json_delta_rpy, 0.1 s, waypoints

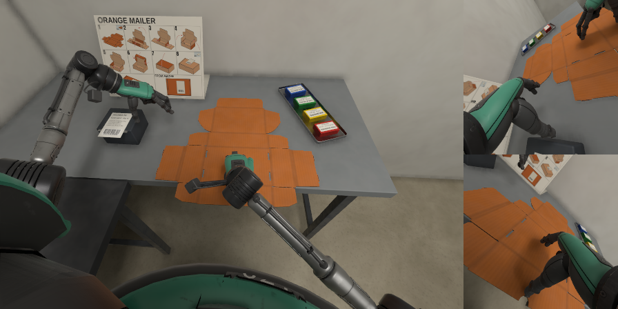R 385 102 877, 11 4 -99, 95 29 12, 96, tips 15 -12 123, 24 106 124, 6 106 125, -10 40 66, -22 39 60. L 515 415 946, 4 -4 -100, -58 82 -6, 95, tips 15 5 124, 23 -110 122, 5 -99 125, -10 -38 61, -21 -38 56. Base. Head 15 51. Camera 86 20 1407, 58 16 -80, 26 -97 -1

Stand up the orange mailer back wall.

{"right": {"position": {"x": 0.0, "y": -0.2, "z": -0.1}, "rotation": {"roll": 0.1, "pitch": 0.1, "yaw": 0.0}, "thumb": {"thumb_x": -0.1, "thumb_y": 0.3, "thumb_z": 0.1}, "index": {"index_x": 0.1, "index_y": 0.0, "index_z": 0.0}, "middle": {"middle_x": 0.0, "middle_y": -0.4, "middle_z": 0.1}, "ring": {"ring_x": 0.0, "ring_y": 0.0, "ring_z": -0.3}, "little": {"little_x": 0.0, "little_y": -0.4, "little_z": 0.3}}, "left": {"position": {"x": 0.0, "y": -0.1, "z": 0.0}, "grip": 0.77, "thumb": {"thumb_x": -0.8, "thumb_y": -19.3, "thumb_z": 0.9}, "index": {"index_x": 0.4, "index_y": -4.0, "index_z": -2.0}, "middle": {"middle_x": -0.9, "middle_y": 12.6, "middle_z": 0.6}, "ring": {"ring_x": -0.1, "ring_y": 0.4, "ring_z": -2.0}, "little": {"little_x": 0.5, "little_y": 0.3, "little_z": -1.1}}, "base": {"forward": 0.1, "left": 0.1, "turn_left": 0.0}, "head": {"pan": 0.6, "tilt": -0.3}}
